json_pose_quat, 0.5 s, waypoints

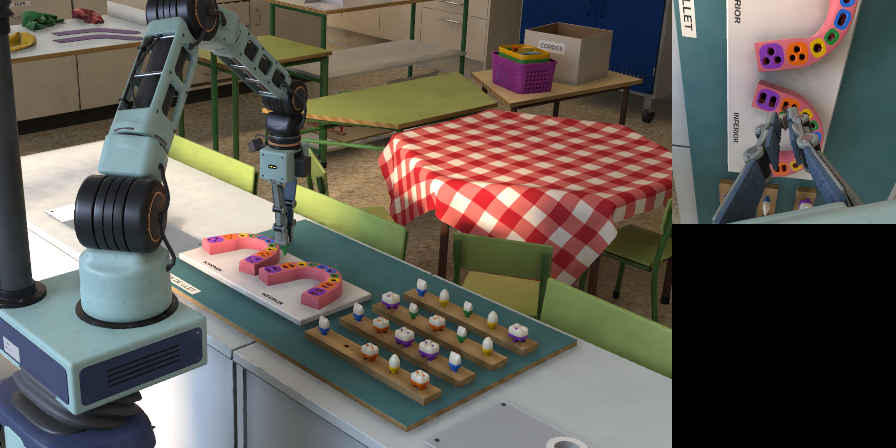R 532 243 125, -1 -1 -100, 93 37 -1, 11. Base. Camera -650 -1184 882, 63 68 -37, 74 -67 2
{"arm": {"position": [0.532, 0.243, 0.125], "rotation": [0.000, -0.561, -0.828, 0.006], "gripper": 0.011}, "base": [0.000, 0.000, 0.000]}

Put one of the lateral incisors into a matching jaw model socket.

{"arm": {"position": [0.578, 0.381, 0.123], "rotation": [-0.003, -0.486, -0.874, 0.002], "gripper": 0.008}}
